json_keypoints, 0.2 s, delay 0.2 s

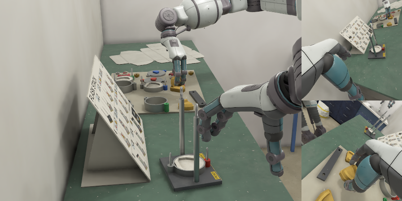R 573 -435 95, 0 1 -100, -13 99 1, 53, tips 21 20 153, 30 94 155, 5 94 155. L 551 501 262, 3 -23 -97, -66 73 -19, 119, tips 22 14 152, 30 -130 154, 6 -130 154. Base. Camera 734 1163 620, -3 -93 -36, -100 4 -4
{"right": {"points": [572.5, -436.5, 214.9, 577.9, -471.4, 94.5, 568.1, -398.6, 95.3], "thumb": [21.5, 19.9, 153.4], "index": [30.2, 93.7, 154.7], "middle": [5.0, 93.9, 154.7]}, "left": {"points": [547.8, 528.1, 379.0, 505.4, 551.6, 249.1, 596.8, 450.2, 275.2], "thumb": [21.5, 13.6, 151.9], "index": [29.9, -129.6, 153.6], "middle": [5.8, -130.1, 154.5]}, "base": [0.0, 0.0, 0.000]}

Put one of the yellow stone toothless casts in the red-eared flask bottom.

{"right": {"points": [606.7, -369.1, 263.6, 605.7, -396.6, 143.2, 611.4, -338.4, 144.1], "thumb": [22.3, 36.6, 151.3], "index": [29.2, 83.2, 153.3], "middle": [5.8, 87.9, 153.4]}, "left": {"points": [548.0, 528.7, 378.6, 505.5, 552.1, 248.7, 596.9, 450.7, 274.9]}, "base": [-0.1, -0.1, 0.000]}
